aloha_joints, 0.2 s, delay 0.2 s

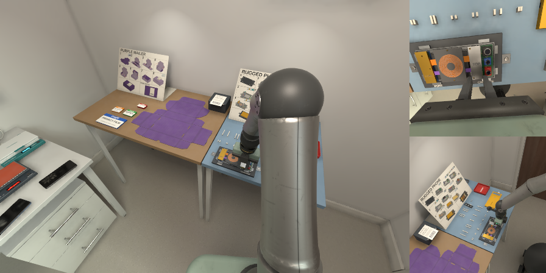R joints -12 31 -13 116 12 35 11, 494 14 34, -1 1 -100, -34 -94 -1, 24. Torso joints 526. Base. Camera 14 156 691, 71 5 -70, 7 -100 0
[-0.213, 0.539, -0.226, 2.022, 0.216, 0.608, 0.190, 0.22, 0.526, 0.000, 0.000, 0.000]

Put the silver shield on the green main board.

[-0.214, 0.544, -0.227, 2.023, 0.219, 0.603, 0.196, 0.35, 0.526, 0.000, 0.000, 0.000]
